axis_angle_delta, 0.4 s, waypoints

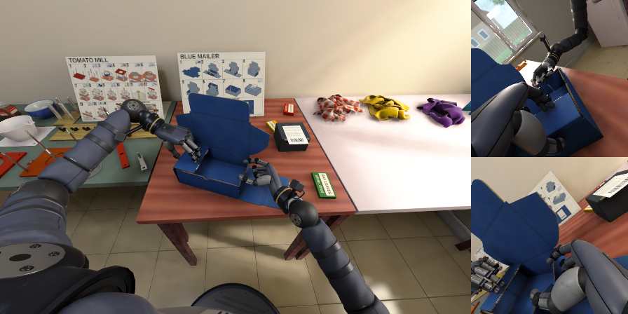R 488 94 67, 4 99 -16, 100 -4 4, 35, tips 25 14 123, 19 82 126, 6 45 62, -10 42 56, -22 41 51. L 475 293 80, -1 -34 -94, 3 94 -34, 53, tips 15 -9 124, 23 -77 125, 7 -79 125, -10 -40 65, -22 -39 59. Base. Camera 124 22 523, 66 19 -73, 28 -96 0

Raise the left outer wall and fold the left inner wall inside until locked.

right position: 0.1 0.0 -1.4; rotation: -0.60 0.80 0.00 1.5; gripper: 2.0; thumb: -0.9 0.3 0.0; index: -0.3 -0.4 -0.1; middle: 0.0 0.0 0.0; ring: 0.0 -0.1 0.0; little: 0.0 0.0 0.0
left position: 0.2 0.0 -0.1; rotation: -1.00 -0.03 0.05 0.2; gripper: 3.5; thumb: 0.1 -1.4 -0.1; index: 0.0 0.3 -0.1; middle: 0.0 0.5 -0.1; ring: 0.0 0.0 -0.4; little: 0.1 0.0 -0.4
base: 0.0 0.0 0.0
